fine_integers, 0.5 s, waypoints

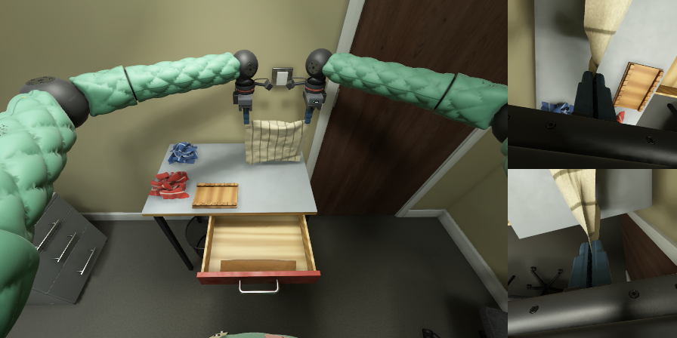R 856 -213 1055, -1 0 -100, 100 0 -1, 3. L 856 27 1052, 0 0 -100, -100 0 0, 2. Base. Head 0 46. Camera 148 -2 1517, 69 0 -73, 0 -100 0
85578,-21329,105456,-22198,-22133,16,257,85614,2721,105168,22221,-22201,80,237,0,0,0,-5,8004

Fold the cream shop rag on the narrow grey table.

86893,-21261,107074,-22220,-22154,5,0,86796,3214,106766,22237,-22197,90,220,3,0,1,5,7998
